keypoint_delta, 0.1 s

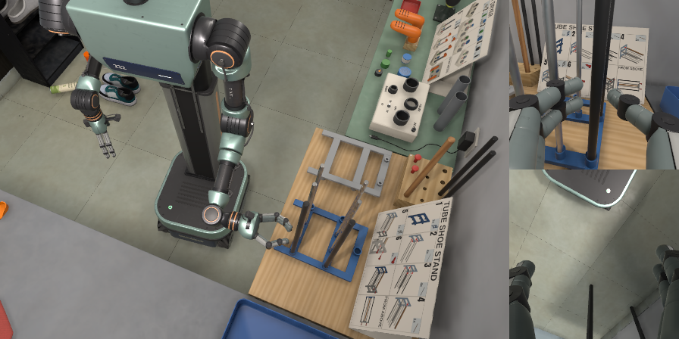R -567 1276 827, 1 100 0, 25 0 -97, 126, tips 0 -75 146, 12 74 147, -12 74 147. L 94 1163 403, 97 0 -25, -25 -1 -97, 26, tips 0 23 146, 12 -20 147, -12 -20 147. Base. Camera 1334, 0 88 48, 100 0 0

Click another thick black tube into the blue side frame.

R500500500501500500500500500t500500500i500500500m500500500 L497498527484499471498499475t500501500i500497500m500498500 B500500500
